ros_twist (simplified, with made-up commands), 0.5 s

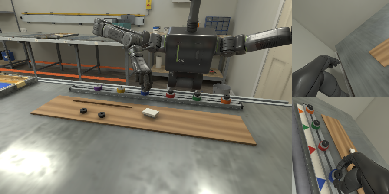R 472 -199 48, 0 0 -100, 78 62 0, 26, tips 15 26 124, 24 67 126, 6 68 125, -10 40 66, -22 39 60. L 504 382 333, 0 0 -100, -100 0 0, 96, tips 15 12 123, 21 -106 124, 4 -106 125, -13 -107 122, -28 -104 102. Base. Camera 1186 -51 337, -89 -17 -42, -20 98 2

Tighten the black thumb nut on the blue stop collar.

right_twist: {linear: {x: 0.000, y: 0.001, z: -0.001}, angular: {x: 0.00, y: 0.00, z: -0.39}}
right_gripper: {position: 0.007}
right_thumb: {thumb_x: 0.000, thumb_y: 0.001, thumb_z: -0.001}
right_index: {index_x: 0.000, index_y: -0.004, index_z: 0.000}
right_middle: {middle_x: 0.000, middle_y: -0.006, middle_z: 0.000}
right_ring: {ring_x: 0.000, ring_y: 0.000, ring_z: 0.000}
right_little: {little_x: 0.000, little_y: 0.000, little_z: 0.000}
left_twist: {linear: {x: 0.000, y: 0.000, z: 0.000}, angular: {x: 0.00, y: 0.00, z: 0.00}}
left_gripper: {position: 0.096}
left_thumb: {thumb_x: 0.000, thumb_y: 0.000, thumb_z: 0.000}
left_index: {index_x: 0.000, index_y: 0.000, index_z: 0.000}
left_middle: {middle_x: 0.000, middle_y: 0.000, middle_z: 0.000}
left_ring: {ring_x: 0.000, ring_y: 0.000, ring_z: 0.000}
left_little: {little_x: 0.000, little_y: 0.000, little_z: 0.000}
cmd_vel: {linear: {x: 0.000, y: 0.000}, angular: {z: 0.000}}
